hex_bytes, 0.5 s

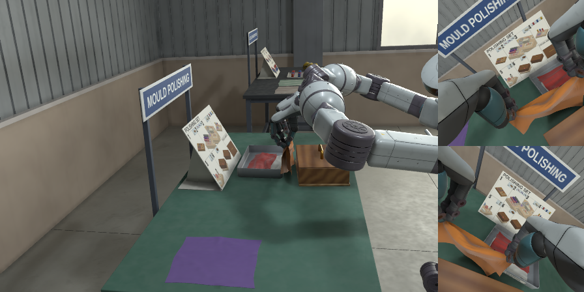R 266 536 1795, 0 100 0, -98 0 22, 0, tips 19 50 154, 30 60 154, 5 60 154. L 223 534 1613, 0 100 0, 97 0 -22, 0, tips 20 -45 151, 31 -55 152, 6 -57 153. Base. Camera 733, -2 31 95, 100 6 0

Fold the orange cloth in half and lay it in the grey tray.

491807811800800800FFF800800800800800800800800800B6E80180B800800800FFF800800800800800800800800800800800800
